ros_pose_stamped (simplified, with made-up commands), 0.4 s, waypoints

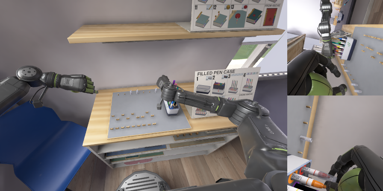R 600 -235 150, 53 -69 -50, 81 59 3, 1, tips 19 31 125, 21 50 122, 5 43 111, -9 34 64, -20 35 59. L 513 197 224, 47 -43 -77, 38 89 -26, 5, tips 22 -31 124, 21 -64 125, 5 -37 69, -9 -34 64, -20 -36 59. Base. Camera 98 -8 586, 69 -9 -72, -13 -99 0
right_pose: {position: {x: 0.5997, y: -0.2345, z: 0.1496}, orientation: {x: 0.399, y: 0.768, z: -0.214, w: 0.453}}
right_gripper: {position: 0.0012}
right_thumb: {thumb_x: 0.0192, thumb_y: 0.0305, thumb_z: 0.1247}
right_index: {index_x: 0.0215, index_y: 0.0504, index_z: 0.1219}
right_middle: {middle_x: 0.0050, middle_y: 0.0430, middle_z: 0.1109}
right_ring: {ring_x: -0.0091, ring_y: 0.0344, ring_z: 0.0642}
right_little: {little_x: -0.0201, little_y: 0.0348, little_z: 0.0589}
left_pose: {position: {x: 0.5125, y: 0.1969, z: 0.2244}, orientation: {x: 0.148, y: 0.930, z: -0.185, w: 0.280}}
left_gripper: {position: 0.0045}
left_thumb: {thumb_x: 0.0220, thumb_y: -0.0310, thumb_z: 0.1244}
left_index: {index_x: 0.0211, index_y: -0.0637, index_z: 0.1251}
left_middle: {middle_x: 0.0053, middle_y: -0.0373, middle_z: 0.0686}
left_ring: {ring_x: -0.0090, ring_y: -0.0340, ring_z: 0.0642}
left_little: {little_x: -0.0199, little_y: -0.0356, little_z: 0.0587}
base: {forward: 0.0000, left: 0.0000, turn_left: 0.000}

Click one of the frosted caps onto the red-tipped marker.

right_pose: {position: {x: 0.5980, y: -0.2344, z: 0.1464}, orientation: {x: 0.398, y: 0.774, z: -0.218, w: 0.442}}
right_gripper: {position: 0.0000}
right_thumb: {thumb_x: 0.0191, thumb_y: 0.0384, thumb_z: 0.1249}
right_index: {index_x: 0.0207, index_y: 0.0445, index_z: 0.1189}
right_middle: {middle_x: 0.0050, middle_y: 0.0442, middle_z: 0.1133}
right_ring: {ring_x: -0.0093, ring_y: 0.0345, ring_z: 0.0638}
right_little: {little_x: -0.0189, little_y: 0.0342, little_z: 0.0597}
left_pose: {position: {x: 0.5157, y: 0.1962, z: 0.2233}, orientation: {x: 0.148, y: 0.931, z: -0.185, w: 0.279}}
left_gripper: {position: 0.0044}
left_thumb: {thumb_x: 0.0219, thumb_y: -0.0309, thumb_z: 0.1244}
left_index: {index_x: 0.0218, index_y: -0.0636, index_z: 0.1257}
left_middle: {middle_x: 0.0054, middle_y: -0.0373, middle_z: 0.0686}
left_ring: {ring_x: -0.0091, ring_y: -0.0334, ring_z: 0.0645}
left_little: {little_x: -0.0192, little_y: -0.0352, little_z: 0.0594}
base: {forward: 0.0000, left: 0.0001, turn_left: 0.000}
